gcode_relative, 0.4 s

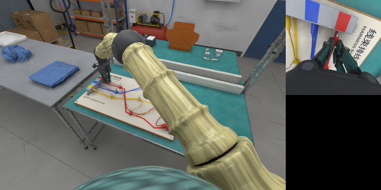R 948 140 37, 1 2 -100, 84 -54 0, 10. Camera 130 -13 661, 69 -11 -71, -16 -99 0

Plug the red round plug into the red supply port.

G91 G1 X3.9 Y5.6 Z0.3 A0.0 B0.0 C0.0 S0.1
